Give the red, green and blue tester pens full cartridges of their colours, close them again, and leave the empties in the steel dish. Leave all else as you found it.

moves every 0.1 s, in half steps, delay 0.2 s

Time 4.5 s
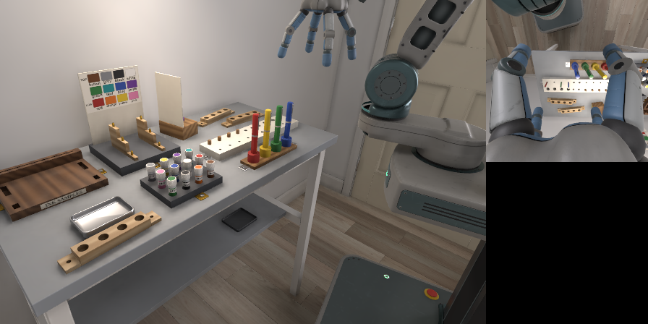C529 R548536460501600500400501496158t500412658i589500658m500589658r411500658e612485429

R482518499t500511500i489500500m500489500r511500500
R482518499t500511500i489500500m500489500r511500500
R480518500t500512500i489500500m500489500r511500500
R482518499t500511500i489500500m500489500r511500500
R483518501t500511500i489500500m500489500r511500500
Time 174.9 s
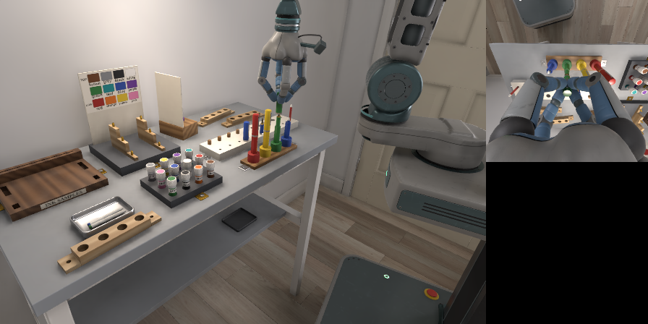C529 R527563451500600500400500497010t500487656i514500656m500515656r485500656e594481431

R500508500
R500508500
R500506500
R500506500
hold
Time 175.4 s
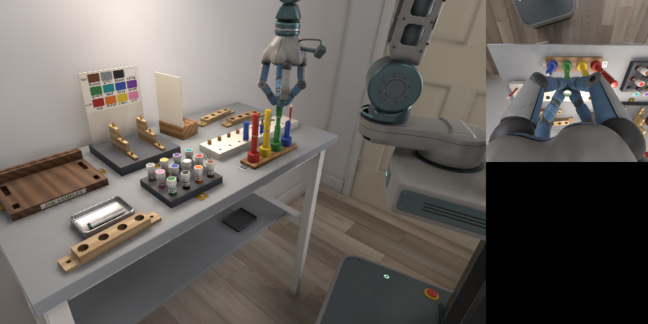C529 R527565451500600500400500497010t500487656i514500656m500515656r485500656e594481431

Rt500519489i468501478m500468478r532501477
Ri468501478r532501477
Ri468501478r532501477
R500502500i468501478r532501477
R500516500i468501478r532501477
R500530500i468501478r532501477
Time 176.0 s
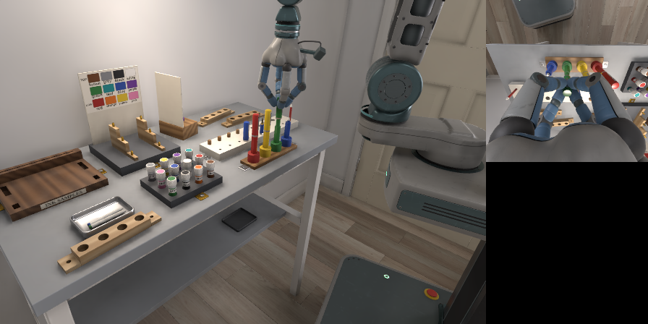C529 R527566451500600500400500497010t500487656i514500656m500515656r485500656e593481431

R500532500i468501478r532501477
R502528499i468501478r532501477
R502526499i468501478r532501477
R502528499500498500500i468501478r532501477
R502526499t500521487i468500477m500469479r531500478
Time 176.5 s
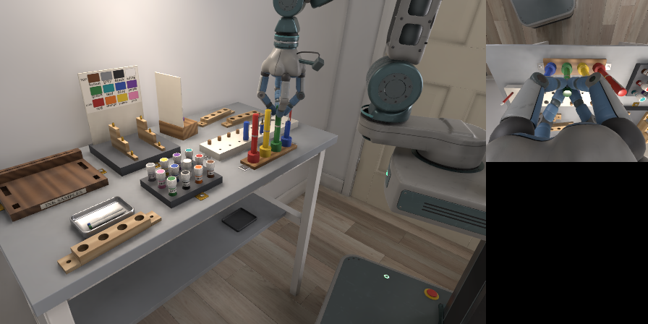C529 R527572451500600500400500497009t500487656i514500656m500515656r485500656e591480432

hold
hold
R500512500
R500502500
R498498501
R500496500
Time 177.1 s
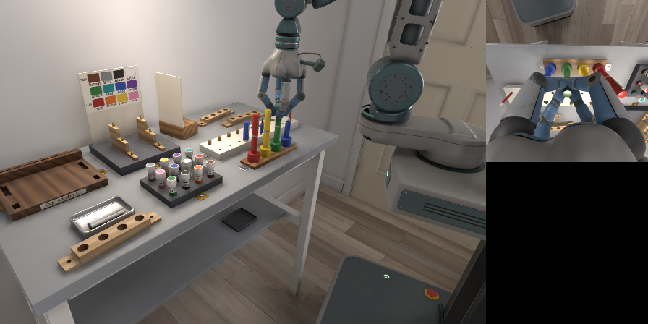C529 R527572451499600500400499496009t500487656i513500656m500515656r485500656e592481432

R500496500
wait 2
Rt500511494i483500490m500483491r517500491
Rt500501500i500500499m500501500r500500499
Rt500498500i502500500m500502500r498500500
Rt500496500i504500500m500504500r496500500
Rt500497499
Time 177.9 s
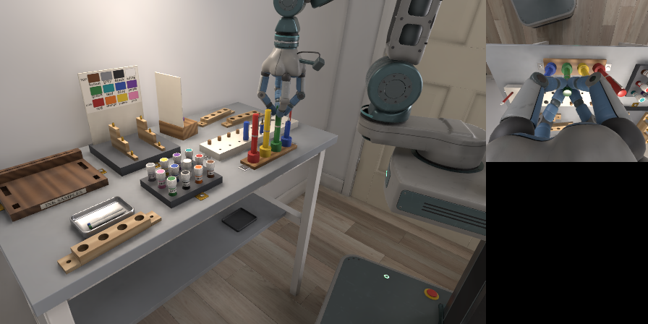C529 R527571451500600500400500496011t500486657i515500657m500516657r484500657e592481432

hold
Rt500498500i502500500m500501500
Rt500497501i503500500r499500500
R500486500t500497501
R501462502i502500501m500501501r499500501
R498456510500482500500r499500501
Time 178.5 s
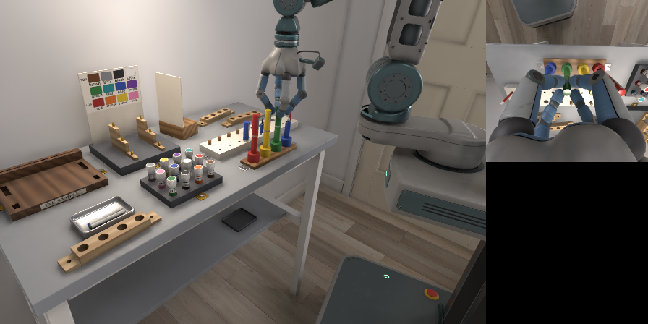C529 R527571451500600500400500496020t500481656i519500657m500520657r480500657e592481432

R490470522500450500500
R482492534500424500500
R479510542500408500500
R479518546500400500500
R479522546500396500500
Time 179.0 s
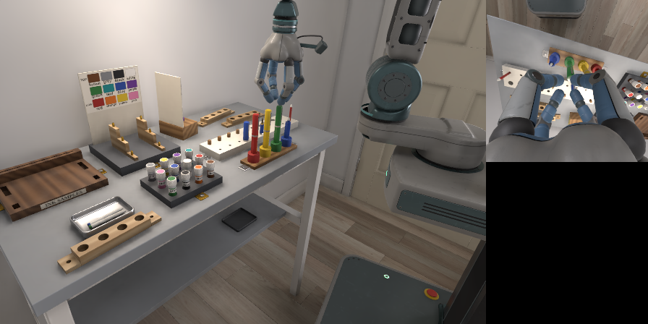C529 R525564455500600500407500463023t500479657i522500658m500521658r479500658e592481435

R478522545501398502500
R480522544501402502500
R483522536501418502500
R489526525500442500500
R495522513500468500500
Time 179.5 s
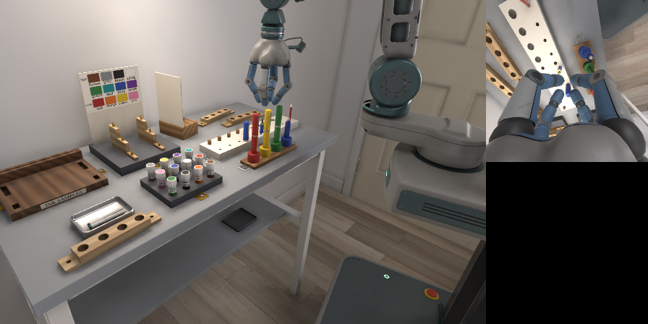C529 R519569467500600500475500403023t500479657i522500658m500521658r479500658e584481447

R498510505501488502500
hold
hold
hold
hold
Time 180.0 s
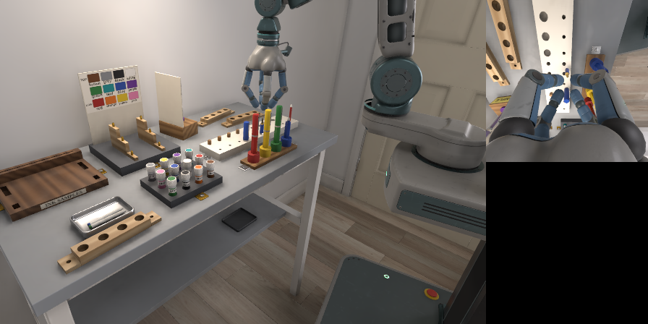C529 R517573471500600500504500400023t500479657i522500658m500521658r479500658e582482450

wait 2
R502518499
R502538499
R501548502
R501550502
R500544500
